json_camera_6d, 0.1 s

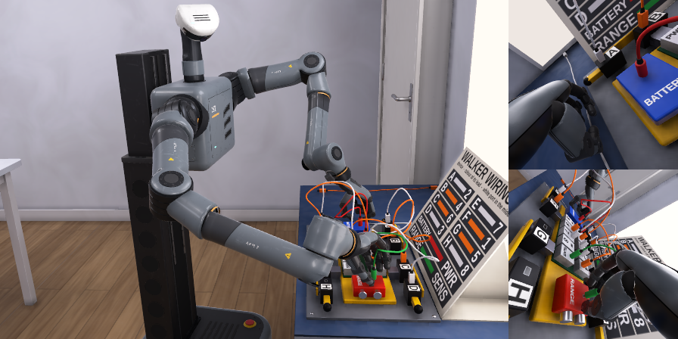R 264 232 1070, 48 81 33, 42 -54 73, 24, tips 17 26 124, 25 67 124, 6 67 124, -14 67 121. L 315 158 1475, -6 95 31, -99 -9 9, 7, tips 17 -30 107, 25 -62 109, 6 -43 75, -13 -40 66. Base. Camera 623, -5 -95 -30
{"right": {"position": [0.264, 0.232, 1.070], "rotation": [-0.768, 0.210, 0.605, 0.423, -0.543, 0.726], "gripper": 0.024, "thumb": [0.017, 0.026, 0.124], "index": [0.025, 0.067, 0.124], "middle": [0.006, 0.067, 0.124], "ring": [-0.014, 0.067, 0.121]}, "left": {"position": [0.315, 0.158, 1.475], "rotation": [-0.111, 0.298, -0.948, -0.992, -0.090, 0.088], "gripper": 0.007, "thumb": [0.017, -0.030, 0.107], "index": [0.025, -0.062, 0.109], "middle": [0.006, -0.043, 0.075], "ring": [-0.013, -0.040, 0.066]}, "base": [0.000, 0.000, 0.000]}

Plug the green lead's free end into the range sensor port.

{"right": {"position": [0.265, 0.231, 1.069], "rotation": [-0.758, 0.213, 0.617, 0.418, -0.568, 0.709], "gripper": 0.025, "thumb": [0.018, 0.026, 0.123], "index": [0.025, 0.067, 0.124], "middle": [0.006, 0.067, 0.124], "ring": [-0.015, 0.067, 0.120]}, "left": {"position": [0.315, 0.158, 1.475], "rotation": [-0.111, 0.298, -0.948, -0.992, -0.090, 0.088], "gripper": 0.007, "thumb": [0.017, -0.030, 0.108], "index": [0.025, -0.062, 0.109], "middle": [0.006, -0.044, 0.074], "ring": [-0.013, -0.041, 0.067]}, "base": [0.000, 0.000, 0.000]}
